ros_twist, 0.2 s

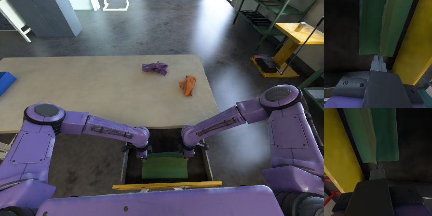R 298 -148 731, -25 0 -97, 97 -3 -25, 2. L 304 87 732, -25 1 -97, -97 2 25, 2. Base. Head -3 54. Camera 123 -4 1475, 58 -3 -81, -5 -100 0

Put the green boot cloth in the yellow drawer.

right_twist: {linear: {x: 0.054, y: -0.004, z: -0.075}, angular: {x: 0.00, y: -0.02, z: 0.00}}
right_gripper: {position: 0.000}
left_twist: {linear: {x: 0.054, y: 0.000, z: -0.074}, angular: {x: 0.00, y: -0.03, z: 0.02}}
left_gripper: {position: 0.000}
cmd_vel: {linear: {x: 0.000, y: 0.000}, angular: {z: 0.00}}
head: {pan: 0.00, tilt: 0.00}
